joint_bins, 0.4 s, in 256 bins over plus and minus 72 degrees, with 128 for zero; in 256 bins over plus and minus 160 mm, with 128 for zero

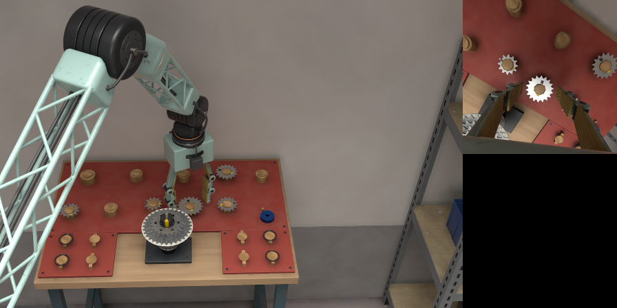R joints 28 52 93 0 36 -52, 778 -397 47, 0 0 -100, 42 -91 0, 94. Torso joints 156. Base. Camera -513 -428 1343, 76 -5 -65, -4 -100 3

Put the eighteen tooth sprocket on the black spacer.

128 129 128 128 128 128 136 128 128 128 128
